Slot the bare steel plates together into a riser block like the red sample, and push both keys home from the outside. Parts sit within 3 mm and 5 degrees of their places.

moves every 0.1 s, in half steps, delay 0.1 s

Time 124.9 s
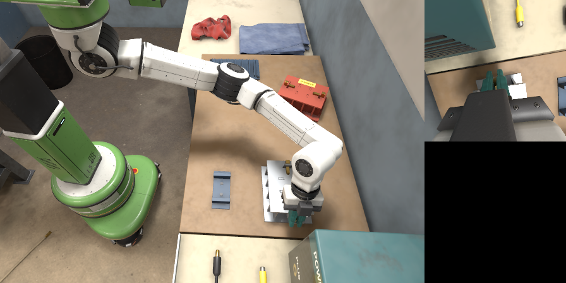C556 R553691302499594466400501506011e508635390

R500500522
R500500527498500501500
R500498527496502502500e497502529
R502500526e496502527
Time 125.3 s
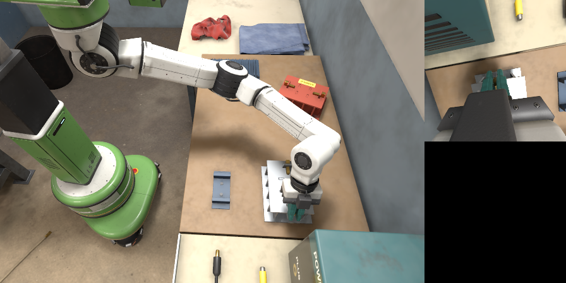C556 R553691307498594465400500506011e507637394

R501500520497500499500e496504522
R499500516e497502520
R499500512498500501500e496504513
R498500510
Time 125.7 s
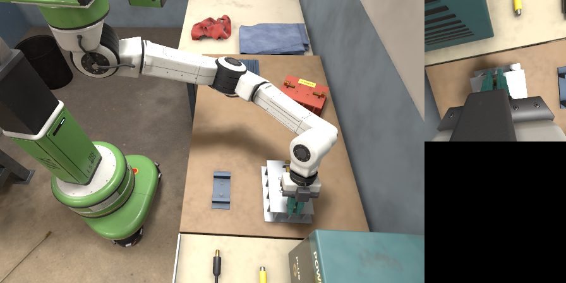C556 R554691310499593463400501506011e507637399

R500500509
hold
hold
R500498500500500500500
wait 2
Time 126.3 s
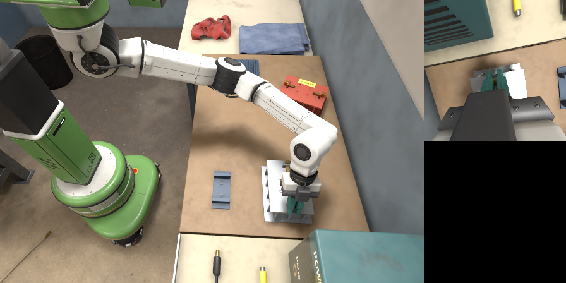C556 R554690310498593462400500507011e506638399

hold
R500498500
hold
hold
hold
R500500500500500500517
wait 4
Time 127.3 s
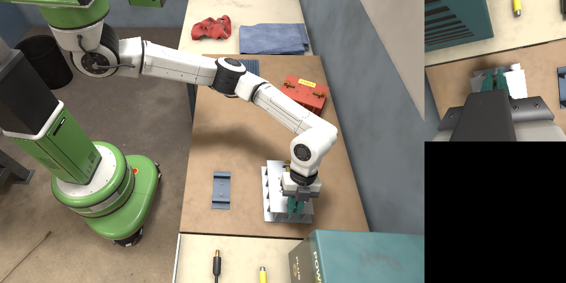C556 R554690310498593462400500507014e506638399

hold
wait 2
R499496498
R497480495
R499462494502500499500
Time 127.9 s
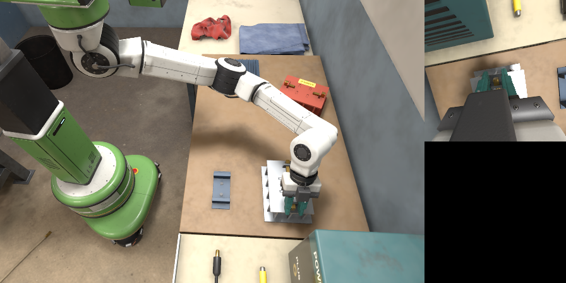C556 R554690310498593462400500506028e506638399

R497440504
R495430516501498497522
R492430540503496494500
R488442558504496491500e498468564
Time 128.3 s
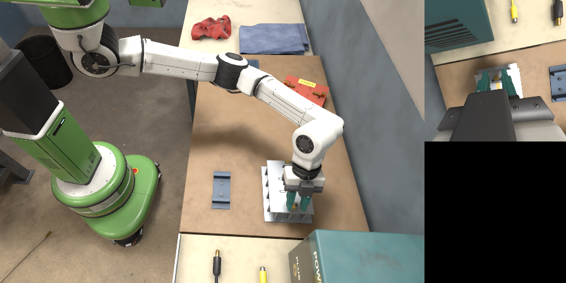C556 R553679311499593463400502506028e508633401

R484448569504496491500
R483454572504496491500
R482454570504496491500
R483454572506496490500
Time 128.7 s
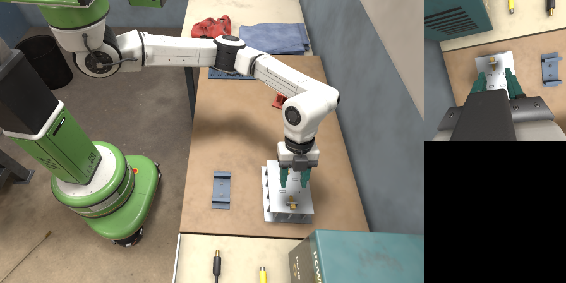C556 R550668324507594466400509503048e506627415

R483454572506496490500
R485458566504496491500e478476561
R488466554503498492500
R493476538503498494500
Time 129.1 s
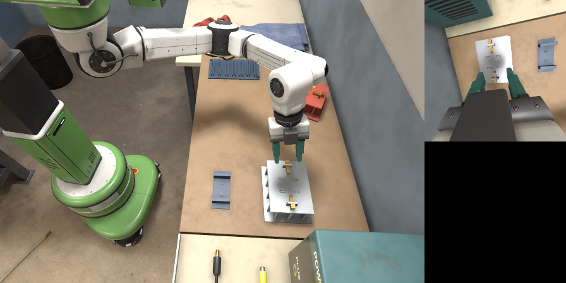C556 R547659339515594469401516500050e502623429

R496488518
R498496505
hold
hold
